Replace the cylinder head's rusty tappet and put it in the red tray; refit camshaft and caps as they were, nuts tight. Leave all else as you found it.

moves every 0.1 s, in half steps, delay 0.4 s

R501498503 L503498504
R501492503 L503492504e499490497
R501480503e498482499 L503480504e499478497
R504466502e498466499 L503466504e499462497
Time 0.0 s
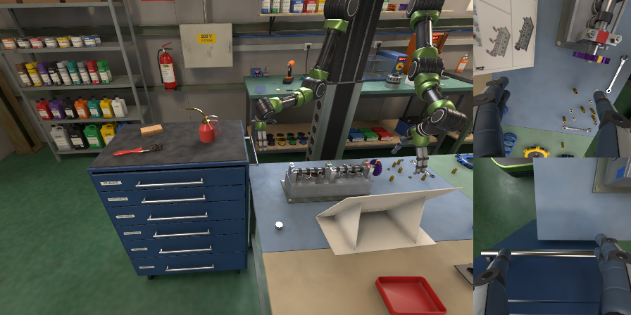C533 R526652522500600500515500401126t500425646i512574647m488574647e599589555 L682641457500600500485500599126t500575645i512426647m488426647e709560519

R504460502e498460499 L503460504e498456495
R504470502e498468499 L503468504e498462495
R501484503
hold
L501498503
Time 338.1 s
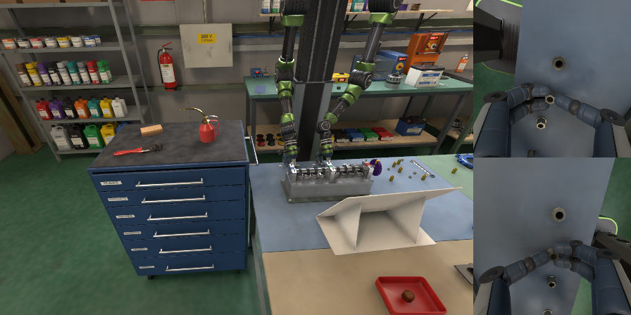C533 R573698525500600500478500597003t500489629i512510631m488508631e569583604 L623698527500600500522500403004t500511628i512490630m488490631e673586581

R495402459498458499500 L522408467500466500500
R493392449498446499500 L526400455500456500500
R492390443500442500500 L530398453501452498500
R492390443500442500500 L529398450501452498500
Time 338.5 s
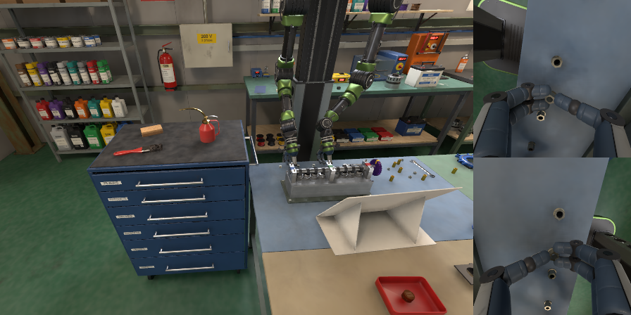C533 R573692524500600501475500597003t500489629i512510631m488509631e569582608 L623693526500600500524500403004t500511628i512490631m488490631e676586584

R491392441500442500500 L529398450501452498500
R490396438501440498500 L530400448500452500500
R487404427500436500500 L534404446501450498500t500498500i500504498m500505497
R482426415502428501500 L545418438501444498500
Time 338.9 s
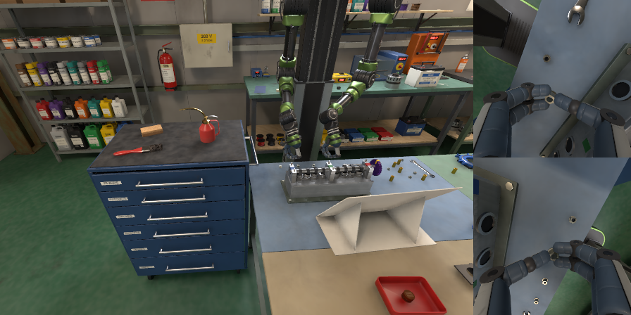C533 R572675516500600500449500586003t500489629i512510631m488509632e572582609 L627676519499600500545500411004t500511628i512490631m488490631e680586586

R477450404502420501500 L555436427501440498500
R474478393503416499500 L566460420501438498500
R473492390503418499500 L573482414501438498500
R477500404501430498500 L576496414499440497500
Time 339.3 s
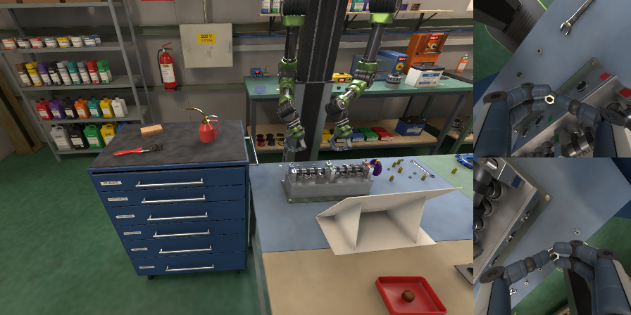C533 R570657505500600499422501563003t500489629i512510631m488509632e573584600 L633659510499600500569501428004t500511628i512490631m488490631e679586585

R482500429500448500500 L577502416499442497500
R490500463500470500500 L565502430498452499500
R498498487500486500500 L550502450498464499500
R502498501 L529500475498480499500
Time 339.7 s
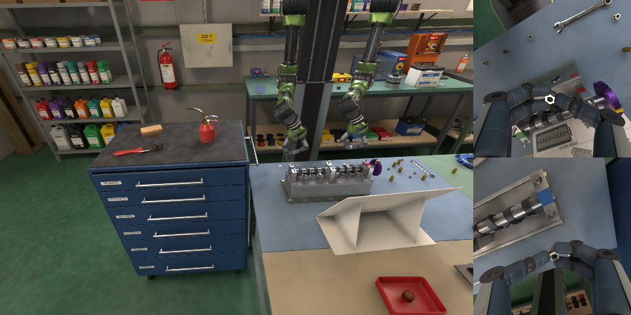C533 R566651487500600500402500519003t500489629i512510631m488509632e568586575 L643650497499600501590501457004t500511629i512490631m488490631e674586577

L514498491
hold
hold
hold
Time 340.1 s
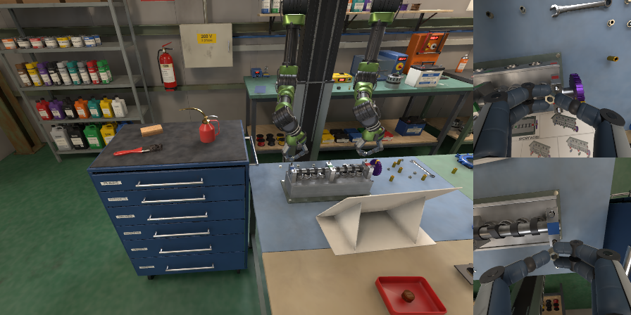C533 R563651478500600500400500495003t500489629i512510631m488509632e565584561 L654651484499600500599501486004t500511629i512490631m488490631e671584565

R500500500499500502500 L500502500502500501500t500497498i500503498m500503498
R499512502498500508500 L501514503503500511500
R499526502497500514500 L501528503507500522500
R499532502497500514500 L502532505507500524500
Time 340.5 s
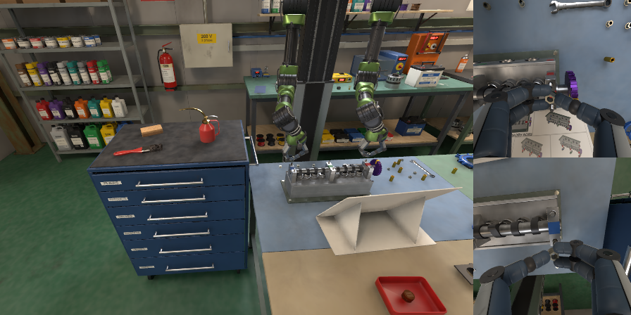C533 R563651478500600500400500494003t500489629i512510631m488509632e565584561 L656651482500600500600500490004t500511629i512490631m488490631e670583564

R499526502499500511500 L501528503506500519500
R501518503 L501518503
R499514502 L499514502500500504500
R501514503 L501514503
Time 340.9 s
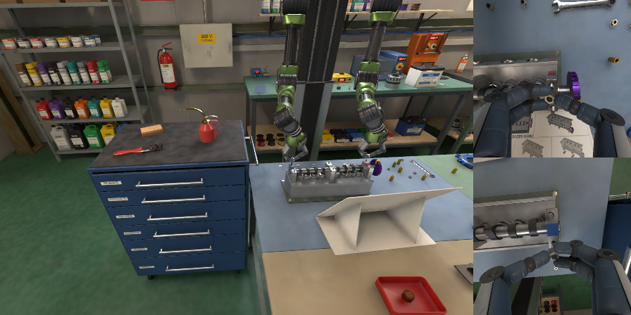C533 R563653478497600499400497494003t500489629i512510631m488509632e565584561 L656653482495600502599505490004t500511628i512490631m488490631e671583563

R502514501 L499514502
R502508501 L502510501
hold
hold
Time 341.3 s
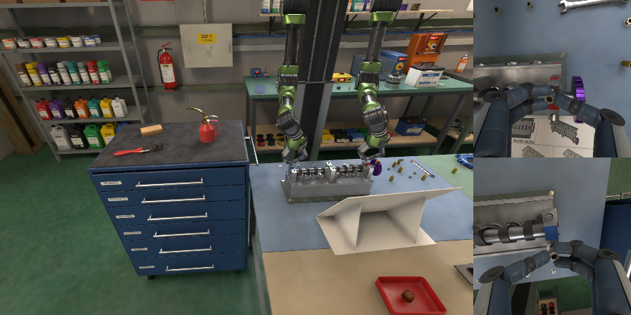C533 R563657478492600499400492495003t500489629i512510631m488509632e565584561 L655657482487599505599514490004t500510628i512490631m488490631e672583563

R504502502499506497500t500504498i500495498 L500502500500506496500t500496499i500504498m500503498
R504502502499518493500t500505497m500494497 L501502498496516491500t500493497i500507497m500506497
R504502500498550492500i500494497 L501502498492550489500t500492496i500508496m500507496
R505502498498584490500t500506497m500493497 L502500496488584489500
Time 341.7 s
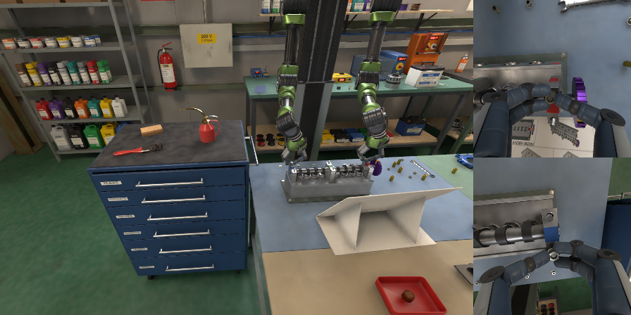C533 R563659478492600499400492495003t500489629i512510631m488509631e565584560 L655659483486599504599514490003t500511628i512490631m488491630e672583562

R506500497498608490500t500507496m500492497 L500500496489608487500
R505500496498618490500i500493497 L501500494489618487500
R503502495497620494500 L499500493491620491500
R503502495497622496500t500508495i500492496m500491495 L499500493493620496500
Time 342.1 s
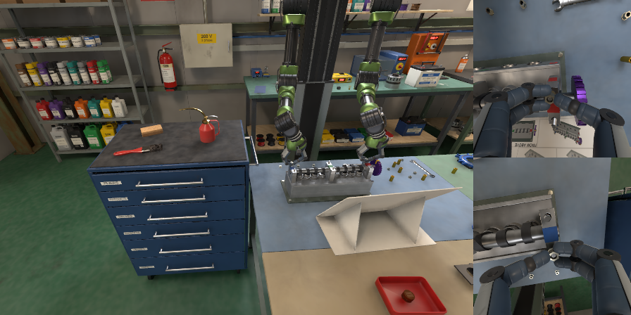C533 R563659478494600499400494505003t500489629i512510631m488509631e565584562 L656659482490599504598510480002t500510628i512491630m488491630e671583564

R502502496496620498500 L499502493496618498500
R500502496496612498500t500509495i500491496m500490495 L498502495497612501500
R502502496496578500500t500506496i500494497m500494496 L499500493496578500500t500495497i500504498m500504498
R503502495496532500500t500499499i500500499m500501499 L499500493496532500500t500501499i500499499m500498499
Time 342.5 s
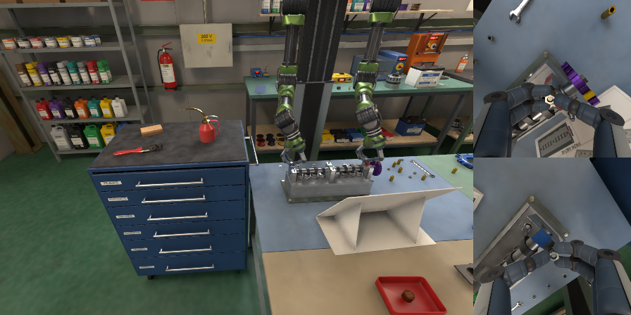C533 R563659477499600501424498565004t500489629i512511631m488509631e567586571 L655659482499600502565502424003t500510628i512490630m488491630e675585573

R504502497498476499500t500494500i500505499m500506499 L501500494497474501500t500506501i500495500m500494500
R504500500500432500500t500494501i500505500m500507500 L504498497500430500500t500508501i500495500m500494500
R504498502500398500500t500494501i500505500m500507500 L502496501500398500500t500507502i500495501m500494501
R503496504500378500500t500497500m500503500 L502496505501376498500t500503501i500495501
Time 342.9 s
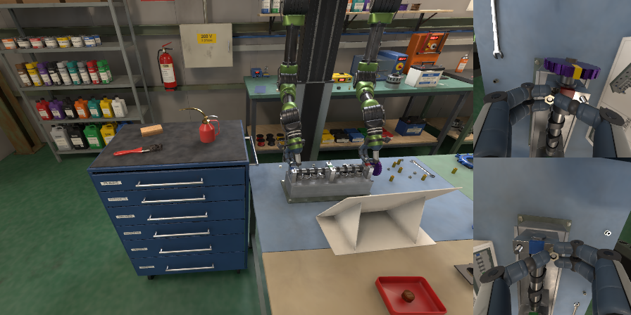C533 R562659477500600501479499598003t500489629i512511631m488509631e569586578 L655659482500600502506502400003t500510628i512490630m488490630e677586579

R503496506498364499500t500499500i500501500 L502494505499362497500m500499501
R503496506499358497500 L503496506499354497500i500499500
R503496506499356497500 L503496506499352497500i500501500m500501500
R502496505501356498500 L503498506502352496500
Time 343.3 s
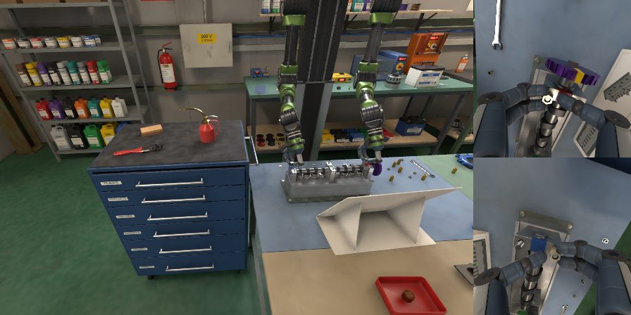C533 R563659477499600501453499588015t500484629i512515630m488516631e568586576 L656659481499600502534502406015t500517629i512485630m488485630e677586578

R501498507502356501500t500505500i500495500m500495500 L502498505504352497500t500495500i500505500m500505500
R501502507502356501500 L502500505504352497500i500505500m500505500
R501502507504376500500m500495500 L502500505504372497500t500495500i500505500m500505500
R500502504504422500500t500505500i500495500m500495500 L502500505504420497500t500501500i500505500m500506500
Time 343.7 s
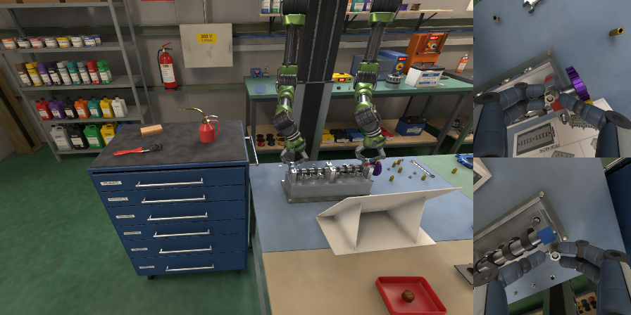C533 R563659477499600499403500525017t500482629i512516630m488517630e566585565 L656659482498600500592502462018t500517629i512483631m488483631e672584567

R500500504502468501500t500505500i500495500m500501500 L503500504503466499500t500501500i500505500m500505500
R502500505502496501500i500501500m500501500 L503498504500496500500i500505500m500505500
R504500505502524501500t500501499i500499499m500499500 L505498503500524500500t500498499i500501499m500501499
R505500503502566501500t500503497i500496498m500496499 L505498503500568500500t500495497i500503497m500503497
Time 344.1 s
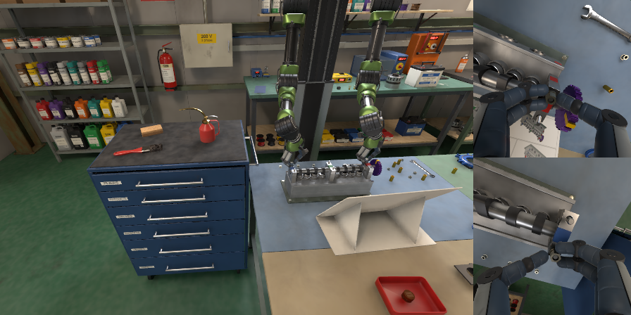C533 R563659478500600498416499445008t500487629i512512630m488513630e564582552 L656659483499600500589501545009t500513630i512487631m488488631e668580554

R504498500502608501500t500506495i500493497m500492497 L506498501500610500500t500494497m500503497
R504498500500634500500t500508494i500493497m500491496 L505498498499634502500t500496498i500503498m500502499
R503498499500644500500 L505498496497644501500t500496498i500503499m500502499
R503498499500644500500i500495498 L503498495498646499500
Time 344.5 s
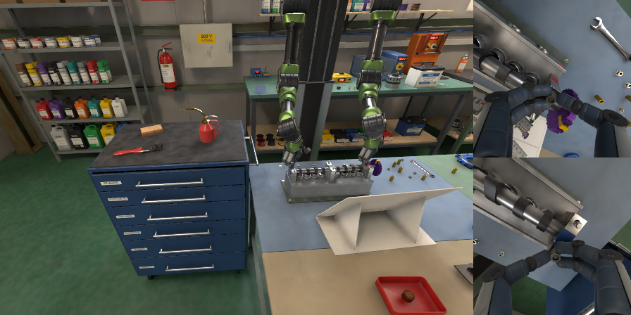C533 R563659478501600499425500434005t500490630i512512631m488513630e564581550 L655659483499600500582500557006t500514630i512490631m488492631e668579552

R501498498498644499500 L501498494496646498500t500496498i500504499m500503499
R501500498498644499500 L499500493497646501500t500495497i500505498m500504498
R499500497498642499500 L498500495497642501500i500506498
R499500502498634499500 L497502496496632503500t500494497m500505498
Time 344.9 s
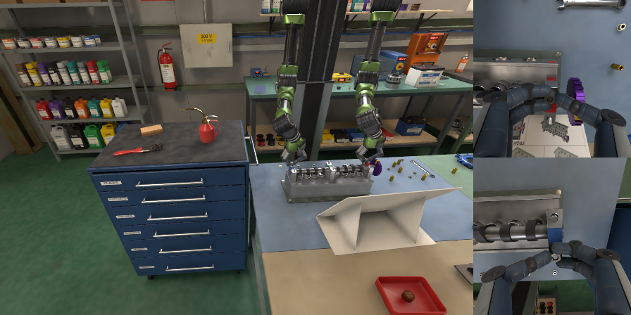C533 R563659477499600500400499500001t500491628i512508629m488512630e564584560 L656659482498600501599502488003t500512628i512490630m488493630e670583562

R498502504496622500500 L498502499495622502500i500507497m500505497
R501500503496586500500 L498502499495586502500t500494496
R501500503496548500500 L499502497495548502500t500493496i500508497m500506497
hold
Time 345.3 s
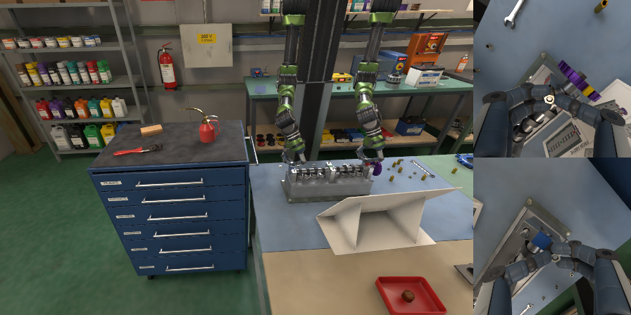C533 R563659477499600501434499575001t500491628i512508629m488511630e567586572 L655659482499600502555502416003t500511628i512490630m488493630e675586575

L501500498
hold
L501502498
hold
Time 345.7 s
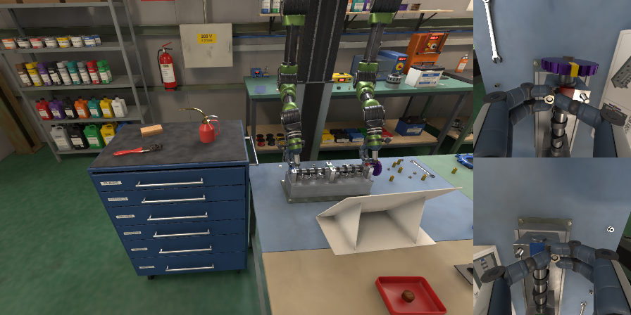C533 R562659477500600500484500599001t500491628i512507629m488511630e569586578 L655659482500600501501501400002t500510628i512490630m488492630e678586580

R504500500500498500500t500505497i500499499m500495498 L501500498500496500500t500495497i500506497m500504497
R505498498500492500500t500499499i500504500m500500499 L502500496500490500500t500501499i500500499m500498499
R506498501500462500500t500493501i500508501m500504500 L502498496500462500500t500506501i500495500m500493500
R505496503500428500500t500492502i500509502m500505501 L503498499500426500500t500507502i500495501m500492501
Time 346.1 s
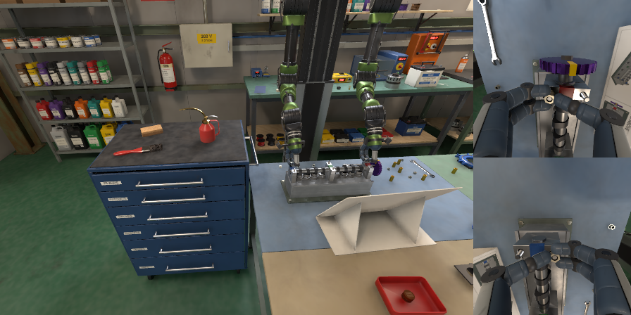C533 R562659477500600500486500599001t500491628i512507629m488511630e569586578 L655659482500600500499500400002t500510628i512490630m488492630e678586581

R506494506500396500500t500493502i500509502m500505501 L503496504500394500500i500495501m500492501
R505494507498376499500t500497501i500507502m500504501 L502496505500372500500i500495501m500493501
R502494505498364499500i500502501m500501500 L502496505498360499500
R503496504498358499500i500499500 L503496504499354497500i500499500m500499500
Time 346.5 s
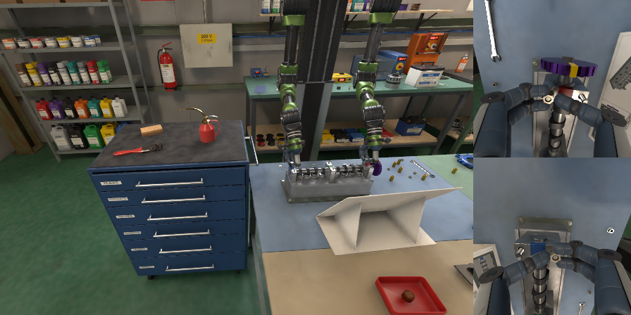C533 R562659476500600500474500597007t500487628i512510629m488512630e569586578 L655659481500600501511501401008t500513628i512487630m488489630e677586580

R501498503500356500500 L503496504501352498500i500501500m500502500
R500498504501356498500 L503498504501352498500
R500498504503356499500t500505500i500495500m500495500 L502498505503350499500t500495500i500505500m500505500
R501500507503356499500i500495500 L502500508504352497500i500505500m500505500
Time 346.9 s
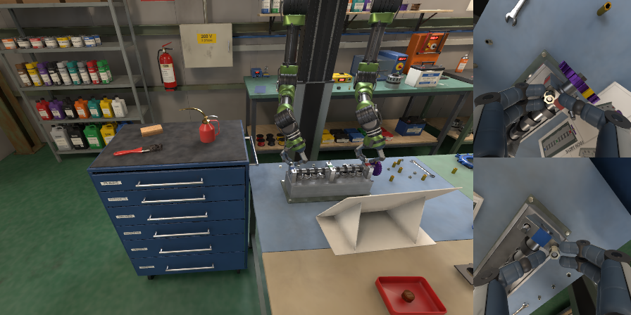C533 R563659478499600500416499555017t500483630i512518631m488517631e567586572 L656659482499600501575501434018t500517630i512483631m488482631e675585573

R501502507503374499500t500505500i500495500m500495500 L502500508504370497500t500495500i500505500m500505500
R500500504503422499500t500505500i500495500m500495500 L502502505504418497500t500495500i500505500m500505500
R501500503502468501500t500505500i500500499m500495500 L501500503503466499500t500500499i500505500m500505500
R503500504502498501500t500505500i500501500 L501500503502498501500i500500499m500505500
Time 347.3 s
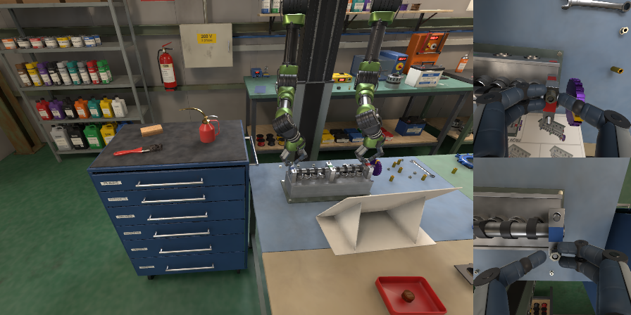C533 R563659478500600499404499472013t500485630i512515631m488515630e564584558 L656659482498600499599502515013t500515630i512485631m488485631e669582560

R505500503501524503500t500500499m500495500 L503498504500524500500t500497498i500501499m500501499
R504500500501566503500t500499499 L504498502500566500500t500492497i500503498m500502498
R505500498499608502500m500495500 L504498500500608500500t500489494i500507497m500504496
R505500498500634500500m500494500 L504498497499634502500t500490494i500508496m500506496
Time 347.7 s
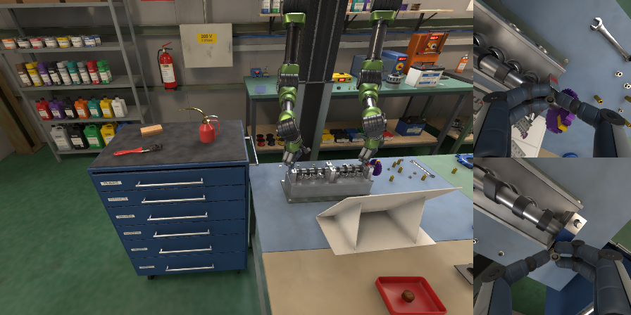C533 R563659478501600499425500434005t500490630i512512631m488511631e564581550 L656659483500600500582500558006t500513630i512490631m488490631e668579552

R504500497499644497500t500501499i500499499m500499499 L502498496497644501500
R503500495499646497500t500505497i500496498m500497498 L501498494497646501500
R501500494498646499500t500508495i500493496m500495496 L501498494498646499500
R501500494500646500500t500509494i500492496m500493496 L498498495496646500500
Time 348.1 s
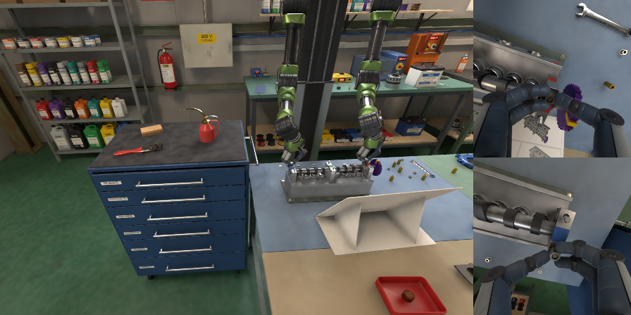C533 R563659478499600500409499459005t500489630i512513631m488510631e564582554 L656659483499600501596501530004t500511629i512489630m488491630e668581556

R498498495498640499500t500508495i500493497 L498500495496642500500
R498498495498630499500 L497500496495632502500
R497498496496620500500 L497498496495620502500t500493496i500507497
R499498497496586500500t500505497i500495498m500497498 L500498496495584502500t500497499i500503499m500502499
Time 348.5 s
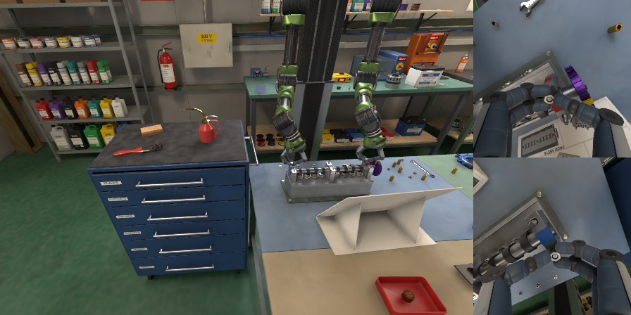C533 R563659477500600501414499551002t500491628i512512630m488508630e566585567 L656659482499600502579502438002t500509628i512489630m488492630e673585569

R501498498496542500500t500499499i500499499m500503499 L500498496496540500500t500501500i500500501m500499500
R503498499497486501500t500493501i500503500m500508501 L501498498497484501500t500502500i500499500m500499500
R502496501499438502500t500492501m500509501 L502498501500436500500t500504500i500498500m500498500
R503496504500404500500t500492502i500504501m500508502 L504498502500402500500t500505500i500496500m500496500
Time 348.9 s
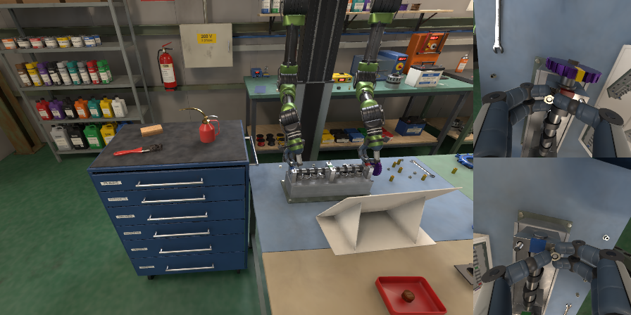C533 R563659477500600501472499596001t500491628i512512630m488507630e568586576 L655659482500600502513502401002t500509628i512489630m488491630e677586578

R502496505500382500500t500496501i500503501m500504501 L503496504500378500500m500496500
R503496506498368499500t500499500m500501500 L502496505500364500500i500495500m500496500
R502496505498358499500i500501500 L502496505498356499500
R502496505501356498500i500499500 L503496504499352497500t500501500i500500499m500498500
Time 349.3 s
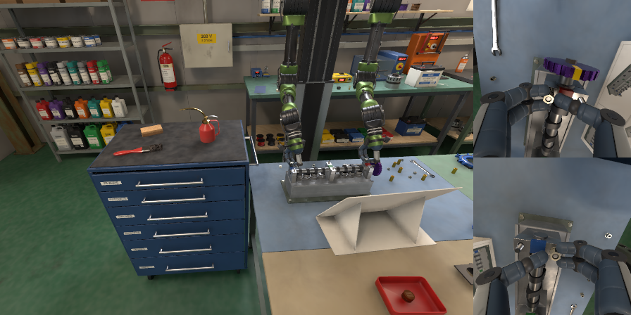C533 R563659477499600500463499593012t500485629i512515630m488514630e569586577 L655659481500600501523501403006t500512628i512488630m488490630e677586579

R502496505503356499500 L503496504502352496500i500501500
R502498505503356499500t500505500i500495500m500495500 L502498505503352499500t500496501i500504500m500504500
R501500507503356499500i500495500 L502500505503352499500t500496501i500504501
R501502507503368499500i500495500m500495500 L502502508503364499500i500504501
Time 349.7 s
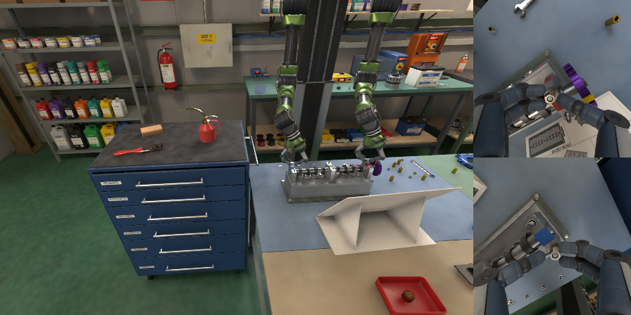C533 R563659477499600499408499540017t500483629i512517631m488516631e567586569 L656659482498600500586501448014t500515628i512483630m488485630e673585571

R499502506503412499500t500505500i500495500m500501500 L502502505504410497500t500501500i500505500m500505500
R500502504502460501500t500505500i500500499 Li500505500
R500502504502494501500t500505500 L501498503503492499500i500501500m500505500
R503500504501516503500t500500499i500499500m500499500 L503498504502516501500i500499500m500505500
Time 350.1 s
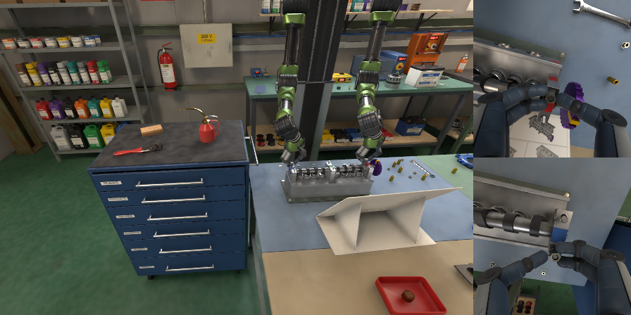C533 R563659478500600499410499457009t500486629i512513631m488513631e564583555 L656659482499600499595501533009t500513630i512486630m488488630e669581558

R504498502501558503500t500503498i500496499m500496499 L505498503499558502500t500497499i500502499m500501499
R504498500501600503500t500506495i500493497m500493497 L506498501499602502500t500496498i500503498m500501498
R503498499500630500500t500508494i500492496m500492496 L504498500499632502500t500496498i500504498
R503498499501640498500 L503498499498644499500
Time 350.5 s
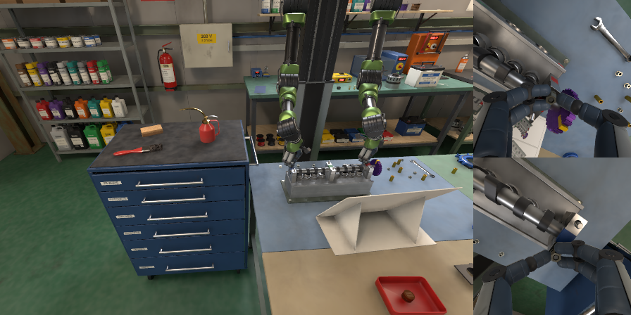C533 R563659478501600499425500434005t500491630i512512630m488514630e564581550 L656659483500600500582500557007t500514629i512489631m488492631e668579551

R501498498501644498500m500492497 L502498496498646499500m500501500
R501498498498644499500 L500498496498646499500t500497499i500504499
R499498497498644499500i500494497 L500500496497646501500t500496498i500505498
R498498499498642499500 L497500496497644501500m500502499
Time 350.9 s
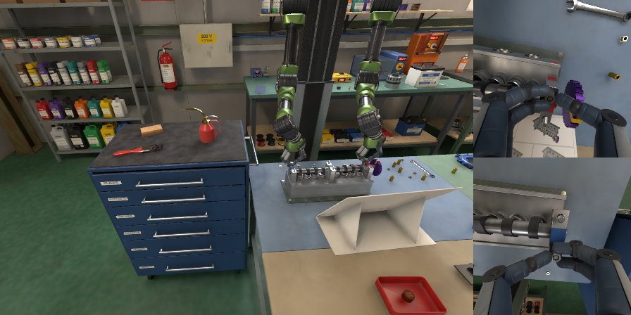C533 R563659478499600500401499485002t500491628i512509630m488513630e564583556 L656659482498600501600501503004t500512629i512489630m488493629e669582558

R499500502498634499500 L498502499495636502500t500496498i500506498
R498500504497624501500 L497502501495624502500t500495497i500507497m500503498
R500500504496594500500 L500502500495594502500
R503500504496554500500 L500500500496554503500t500494497
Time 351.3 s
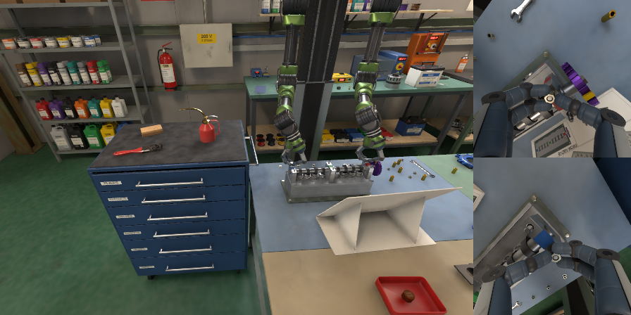C533 R563659477500600501424499565002t500491628i512508630m488512630e567586569 L655659482499600502567502425003t500511628i512488630m488493629e674585571

R503500504 Li500508498m500503499
Lt500494496i500508497
Lt500493496m500504498
Ri500496498m500494497 Li500509497
